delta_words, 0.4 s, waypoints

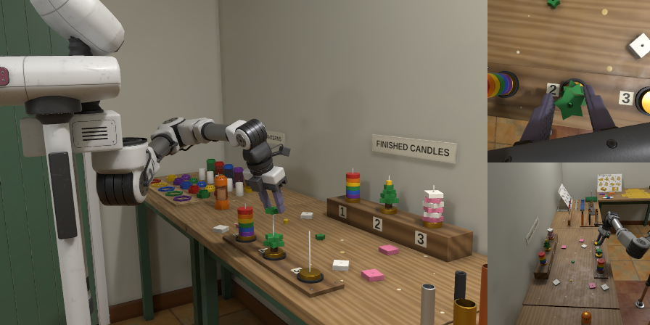R 72 330 1217, 26 93 27, 71 0 -70, 39. Base. Camera 483, -1 17 99, 100 3 0

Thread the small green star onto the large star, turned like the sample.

R down 35 cw 1 close 6 B500500500
